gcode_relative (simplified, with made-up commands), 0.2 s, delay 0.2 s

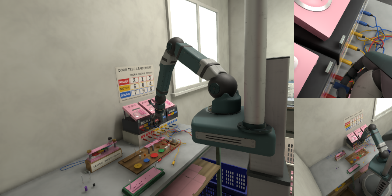R 564 -167 109, 48 45 -75, -19 -78 -60, 0, tips 17 36 106, 18 56 108, 6 46 62. Camera -75 733 527, 58 -79 -18, -81 -57 -10

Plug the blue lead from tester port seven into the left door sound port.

G91 G1 X6.3 Y-1.0 Z-0.9 A-0.5 B-1.3 C0.0 S0.0
